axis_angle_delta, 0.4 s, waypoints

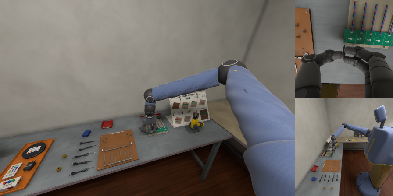R 784 -221 869, 14 -1 -99, -1 -100 1, 1, tips 0 -13 159, 15 10 160, -15 10 160. Base. Head -16 27. Camera 146 -31 1523, 86 -24 -46, -27 -96 0

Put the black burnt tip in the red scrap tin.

position: 8.3 12.5 1.0; rotation: 0.01 -1.00 -0.08 10.8; gripper: 0.0; thumb: 0.0 0.3 -0.1; index: 0.0 -0.3 -0.1; middle: 0.0 -0.2 -0.1
base: 0.0 0.0 0.0
